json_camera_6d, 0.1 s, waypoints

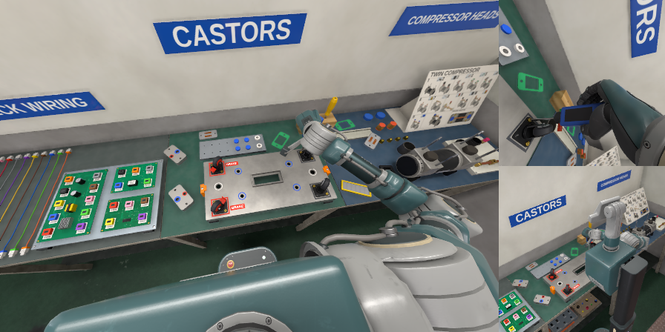R 232 -146 663, 47 9 88, -34 -90 27, 32, tips -6 21 121, 22 64 124, 5 71 125, -11 78 121, -26 85 109. Base. Head -10 60. Camera 718, 1 -50 -87
{"arm": {"position": [0.232, -0.146, 0.663], "rotation": [-0.817, 0.422, 0.393, -0.336, -0.902, 0.269], "gripper": 0.032, "thumb": [-0.006, 0.021, 0.121], "index": [0.022, 0.064, 0.124], "middle": [0.005, 0.071, 0.125], "ring": [-0.011, 0.078, 0.121], "little": [-0.026, 0.085, 0.109]}, "base": [0.000, 0.000, 0.000], "head": [-0.175, 1.046]}

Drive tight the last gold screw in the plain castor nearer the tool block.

{"arm": {"position": [0.234, -0.138, 0.672], "rotation": [-0.820, 0.426, 0.381, -0.333, -0.898, 0.288], "gripper": 0.017, "thumb": [0.006, 0.062, 0.106], "index": [0.021, 0.049, 0.119], "middle": [0.004, 0.059, 0.122], "ring": [-0.011, 0.073, 0.120], "little": [-0.027, 0.078, 0.110]}, "base": [0.000, 0.000, 0.000], "head": [-0.173, 1.045]}
